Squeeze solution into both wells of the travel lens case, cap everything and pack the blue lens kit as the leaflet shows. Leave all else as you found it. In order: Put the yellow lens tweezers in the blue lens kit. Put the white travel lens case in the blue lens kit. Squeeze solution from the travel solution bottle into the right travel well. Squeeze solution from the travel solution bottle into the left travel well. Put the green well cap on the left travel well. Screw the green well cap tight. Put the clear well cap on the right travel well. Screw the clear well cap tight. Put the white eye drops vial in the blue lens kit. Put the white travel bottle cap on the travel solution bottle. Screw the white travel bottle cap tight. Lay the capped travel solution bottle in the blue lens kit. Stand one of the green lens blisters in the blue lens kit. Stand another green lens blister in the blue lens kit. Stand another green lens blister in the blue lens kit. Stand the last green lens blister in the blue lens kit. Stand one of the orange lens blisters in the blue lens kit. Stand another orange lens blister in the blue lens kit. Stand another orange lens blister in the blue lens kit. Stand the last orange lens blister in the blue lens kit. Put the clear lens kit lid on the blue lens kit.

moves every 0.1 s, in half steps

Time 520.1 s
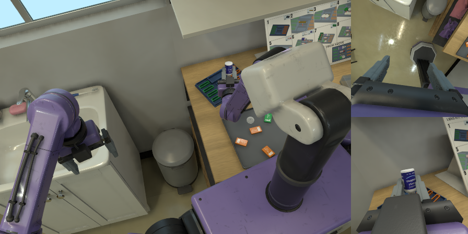C555 R525724461507503600600500493030e545645384 L426658331500600500592500539094e405643260

hold
hold
hold
hold
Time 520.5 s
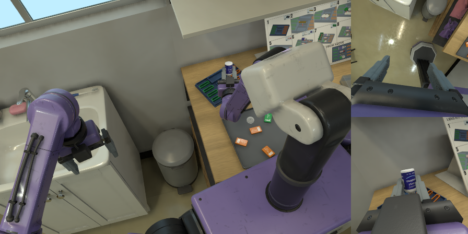C555 R525724461507503600600500493030e545645384 L426658331500600500592500539094e405643260

hold
hold
hold
hold
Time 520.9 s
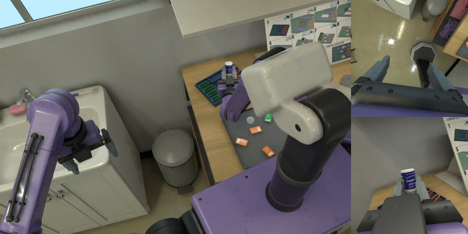C555 R525724461507503600600500493030e545645384 L426658331500600500592500539094e405643260

hold
hold
hold
hold
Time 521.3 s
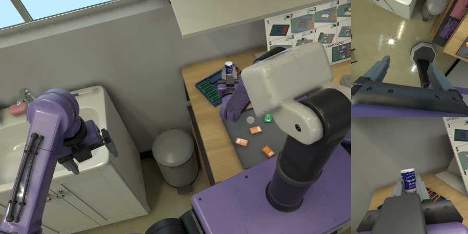C555 R525724461507503600600500493030e545645384 L426658331500600500592500539094e405643260

hold
hold
hold
hold
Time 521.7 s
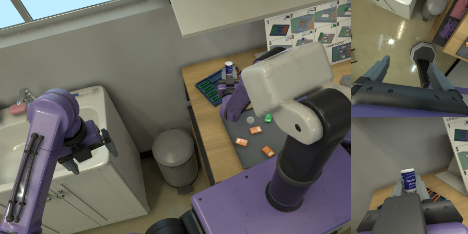C555 R525724461507503600600500493030e545645384 L426658331500600500592500539094e405643260

hold
hold
hold
hold
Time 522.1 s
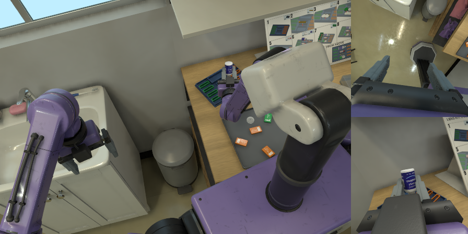C555 R525724461507503600600500493030e545645384 L426658331500600500592500539094e405643260

hold
hold
hold
hold
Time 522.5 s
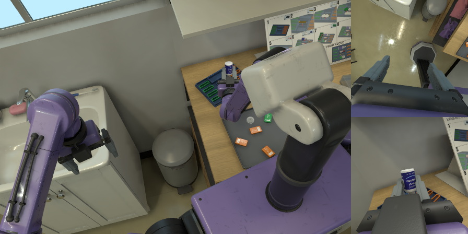C555 R525724461507503600600500493030e545645384 L426658331500600500592500539094e405643260

hold
hold
hold
hold
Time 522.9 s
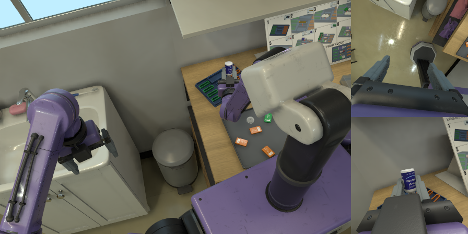C555 R525724461507503600600500493030e545645384 L426658331500600500592500539094e405643260

hold
hold
hold
hold
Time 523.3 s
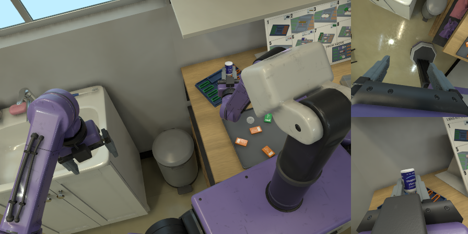C555 R525724461507503600600500493030e545645384 L426658331500600500592500539094e405643260

hold
hold
hold
hold
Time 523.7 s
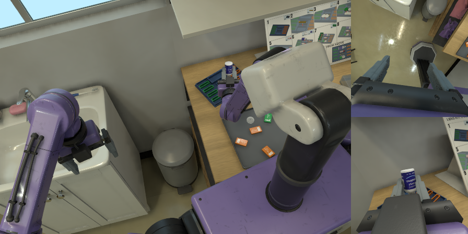C555 R525724461507503600600500493030e545645384 L426658331500600500592500539094e405643260

hold
hold
hold
hold
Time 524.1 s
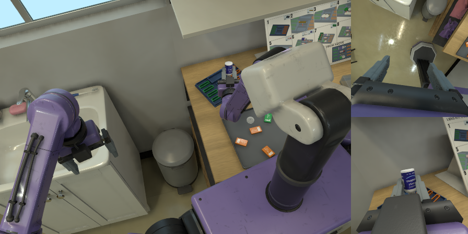C555 R525724461507503600600500493030e545645384 L426658331500600500592500539094e405643260

hold
hold
hold
hold
